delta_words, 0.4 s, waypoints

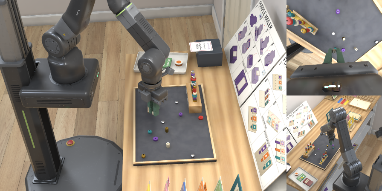R -31 1140 1278, 0 100 -1, 70 0 -71, 14. Camera 1244, -4 64 77, 100 6 0

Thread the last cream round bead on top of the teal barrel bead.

R left 8 up 19 away 140 tipaway 0 close 14
